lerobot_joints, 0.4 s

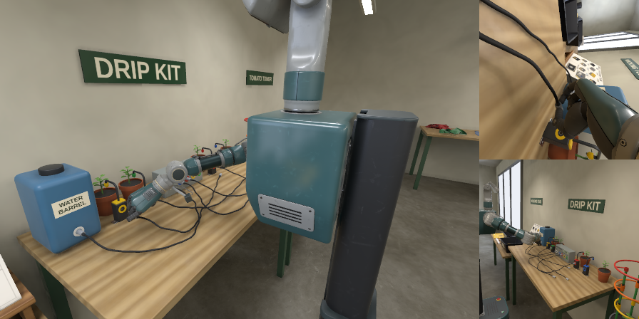R joints 62 35 -82 91 69 -29 -59, 611 30 52, 66 11 -74, -17 99 -1, 1, tips 17 37 105, 18 62 107, 6 45 63, -10 42 56, -22 42 51. Torso joints 743. Base. Camera -75 457 513, 48 -82 -31, -86 -51 2
{"j1.pos": 62.2, "j2.pos": 34.9, "j3.pos": -82.2, "j4.pos": 91.4, "j5.pos": 69.0, "j6.pos": -29.0, "j7.pos": -59.1, "grip.pos": 1, "thumb_x.pos": 17.0, "thumb_y.pos": 37.3, "thumb_z.pos": 105.5, "index_x.pos": 18.3, "index_y.pos": 62.3, "index_z.pos": 107.4, "middle_x.pos": 6.3, "middle_y.pos": 44.7, "middle_z.pos": 62.9, "ring_x.pos": -9.7, "ring_y.pos": 42.2, "ring_z.pos": 56.1, "little_x.pos": -21.9, "little_y.pos": 41.8, "little_z.pos": 51.2, "t1.pos": 742.5, "forward.pos": 0.0, "left.pos": 0.0, "turn_left.pos": 0.0}

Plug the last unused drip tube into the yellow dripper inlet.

{"j1.pos": 63.0, "j2.pos": 29.8, "j3.pos": -79.9, "j4.pos": 82.1, "j5.pos": 64.9, "j6.pos": -32.6, "j7.pos": -49.5, "grip.pos": 0, "thumb_x.pos": 20.2, "thumb_y.pos": 55.4, "thumb_z.pos": 94.0, "index_x.pos": 21.8, "index_y.pos": 43.8, "index_z.pos": 95.8, "middle_x.pos": 6.4, "middle_y.pos": 44.8, "middle_z.pos": 62.9, "ring_x.pos": -9.9, "ring_y.pos": 41.6, "ring_z.pos": 56.8, "little_x.pos": -21.5, "little_y.pos": 41.9, "little_z.pos": 51.1, "t1.pos": 742.6, "forward.pos": 0.0, "left.pos": 0.1, "turn_left.pos": 0.0}
